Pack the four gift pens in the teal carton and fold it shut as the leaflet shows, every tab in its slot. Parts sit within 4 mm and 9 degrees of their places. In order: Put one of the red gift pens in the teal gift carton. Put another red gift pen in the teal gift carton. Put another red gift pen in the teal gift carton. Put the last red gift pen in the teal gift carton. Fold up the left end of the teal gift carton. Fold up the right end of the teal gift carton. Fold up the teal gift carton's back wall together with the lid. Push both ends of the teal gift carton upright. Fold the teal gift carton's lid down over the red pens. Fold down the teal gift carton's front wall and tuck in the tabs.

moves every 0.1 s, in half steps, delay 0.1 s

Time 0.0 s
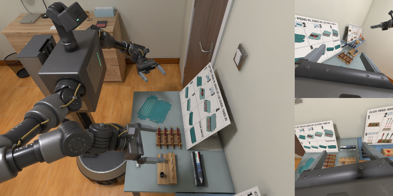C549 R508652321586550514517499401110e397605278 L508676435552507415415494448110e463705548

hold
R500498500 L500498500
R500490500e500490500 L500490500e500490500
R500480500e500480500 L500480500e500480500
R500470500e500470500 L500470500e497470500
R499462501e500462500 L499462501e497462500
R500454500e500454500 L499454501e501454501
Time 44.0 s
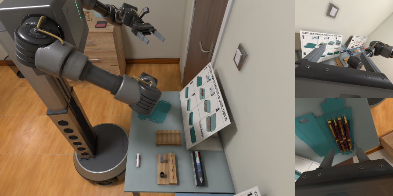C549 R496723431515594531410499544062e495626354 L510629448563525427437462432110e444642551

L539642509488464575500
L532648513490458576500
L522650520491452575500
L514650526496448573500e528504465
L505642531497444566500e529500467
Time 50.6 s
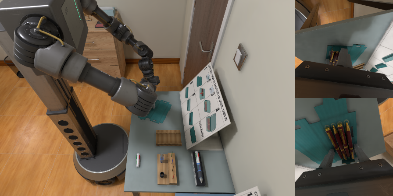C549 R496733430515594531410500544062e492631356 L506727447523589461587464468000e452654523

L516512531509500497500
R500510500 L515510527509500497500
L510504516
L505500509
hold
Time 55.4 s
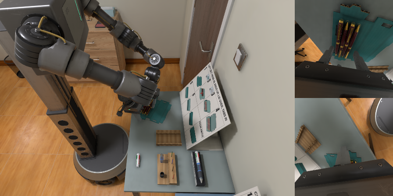C549 R483730400533593484417537541000e492632369 L495729426485594469590500456062e467646492

R504520507 L500522500
R501512504 L501518501
L500514500
R501502504
R501502507
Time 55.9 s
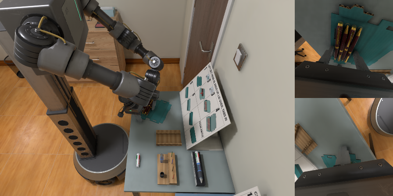C549 R483733401534593483417538541000e491634370 L494733426485594469590500456062e466647490

R504502510
R504504510
R505504509
R504502507
R504500507510500496500
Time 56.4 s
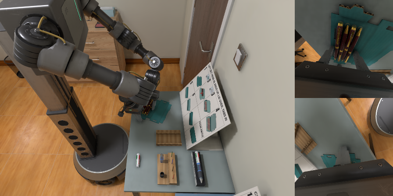C549 R483733402533593483416537540000e490634371 L494733426485594470590500456062e466647490

R504498507517500492500
R504496507521500491500
R505494509523500489500e500498442
R504492507521500491500e499498438
R504490507520500492500e500494448
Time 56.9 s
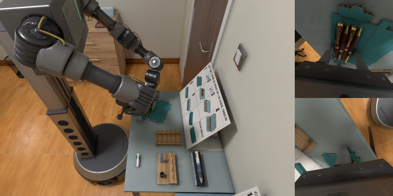C549 R484733402539592496419537545000e491634363 L494733426485594470590500456062e466647490

R504490507516500493500e505488465
R504490507513502493500e505488476
R507486510e503492486
R510484516504500499500e503496494
R511484520
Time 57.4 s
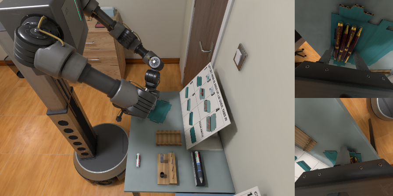C549 R484730403544590504421536549000e491632354 L494733426485594470590500456062e466647490

R512490524
R514496526
R515500527
R515506527
R512510524
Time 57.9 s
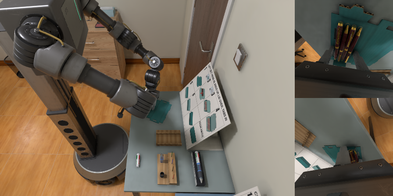C549 R486727408544590505421536549000e491633355 L494733426485594470590500456062e466647490

hold
hold
R496510490
R492508480
R486508471496500504500
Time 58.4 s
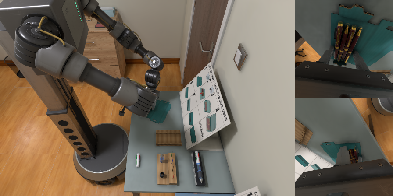C549 R488727410545589506421536550000e491633357 L494733426485594469590500456062e466647490

R485510467493500504500
R485512467491500505500e492508491
R488510473491500505500e494506494
R493506481
hold
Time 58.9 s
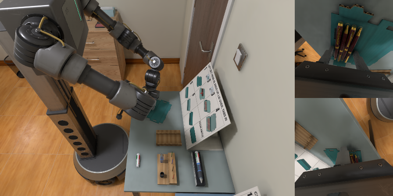C549 R484728403542591501420536548000e490634354 L494733426485594470590500456062e466647490

hold
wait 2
R500500500
R500496500 L499506499
R501478499500498500500 L499490499
R506460500499494501514 L494474503500500500513
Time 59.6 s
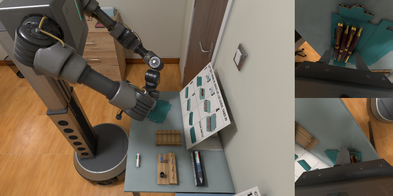C549 R484728403542591501420536548000e489634353 L494733426485594470590500456062e466647490

R516464502498482504500 L476468512
R524482505497470508526 L457476525500500500518
R531496504497464508500 L457490525
R532500505498462510519 L469500516
R534502504498460510500 L483504508
